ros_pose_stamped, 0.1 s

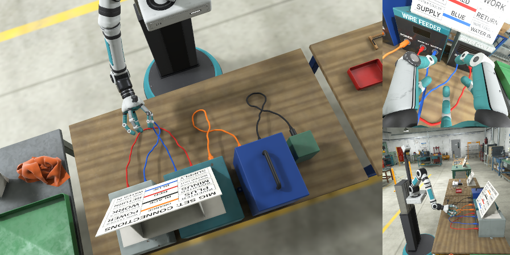R 617 -269 209, 94 8 -33, -13 -82 -56, 70, tips 0 -43 147, 41 -13 147, 25 35 147, -25 35 147, -41 -13 146. Base. Camera 1150 -77 1490, -34 1 -94, 30 95 -10
pose: {position: {x: 0.6166, y: -0.2691, z: 0.2091}, orientation: {x: -0.785, y: 0.220, z: -0.543, w: 0.202}}
gripper: {position: 0.0700}
thumb: {thumb_x: 0.0000, thumb_y: -0.0433, thumb_z: 0.1466}
index: {index_x: 0.0406, index_y: -0.0133, index_z: 0.1469}
middle: {middle_x: 0.0251, middle_y: 0.0346, middle_z: 0.1466}
ring: {ring_x: -0.0251, ring_y: 0.0347, ring_z: 0.1469}
little: {little_x: -0.0408, little_y: -0.0131, little_z: 0.1464}
base: {forward: 0.0000, left: 0.0000, turn_left: 0.000}

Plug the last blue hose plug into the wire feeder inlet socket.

pose: {position: {x: 0.5793, y: -0.2910, z: 0.2144}, orientation: {x: -0.785, y: 0.219, z: -0.543, w: 0.203}}
gripper: {position: 0.0737}
thumb: {thumb_x: 0.0000, thumb_y: -0.0441, thumb_z: 0.1466}
index: {index_x: 0.0431, index_y: -0.0137, index_z: 0.1468}
middle: {middle_x: 0.0259, middle_y: 0.0360, middle_z: 0.1465}
ring: {ring_x: -0.0261, ring_y: 0.0358, ring_z: 0.1468}
little: {little_x: -0.0424, little_y: -0.0135, little_z: 0.1463}
base: {forward: 0.0001, left: 0.0000, turn_left: 0.000}
